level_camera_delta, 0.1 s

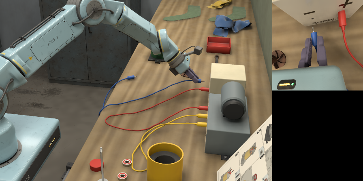R 217 635 1288, 69 71 -13, -19 0 -98, 12. Base. Camera 1551, 0 47 88, 100 0 0

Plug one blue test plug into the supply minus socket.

R507503498500502499488 B500500500
